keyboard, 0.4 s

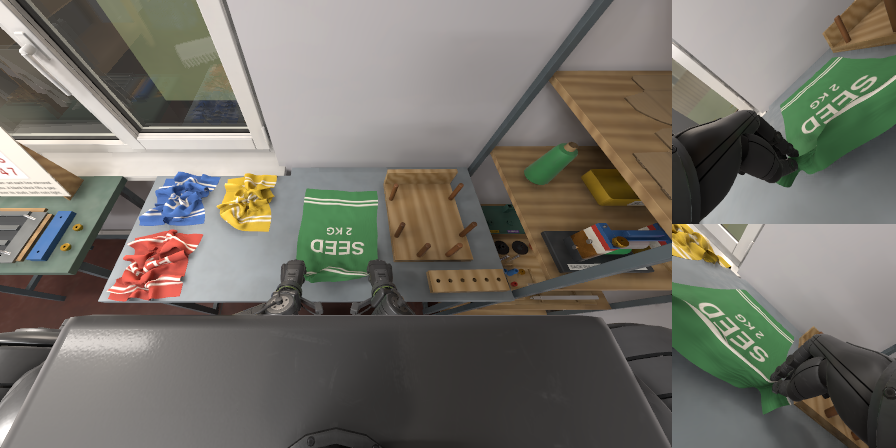R 109 680 194, 0 97 25, 0 -25 97, 0, tips 11 32 105, 20 40 105, 2 40 106, -8 36 47, -18 35 43. L -105 680 194, 0 97 25, 0 25 -97, 0, tips 13 -29 104, 21 -38 104, 5 -37 105, -8 -36 47, -18 -35 43. Base. Head 0 62. Camera 761, 0 88 47, 100 0 0

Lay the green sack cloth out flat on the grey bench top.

R> f35 s73 k2 L> d1 f35 s73 k2
